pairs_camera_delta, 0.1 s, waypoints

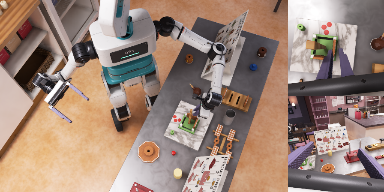R -329 68 1497, 80 58 -19, -60 80 -7, 128. L 299 94 1737, -21 30 93, 21 -92 34, 17. Base. Camera 1725, -7 -46 -88

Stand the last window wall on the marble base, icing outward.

R: position x=+0 y=+0 z=+0 | L: position x=+6 y=-7 z=-5 rotation rx=+2.2 ry=-1.9 rz=-8.5 | base forward=+0 left=+0 turn_left=+0.0
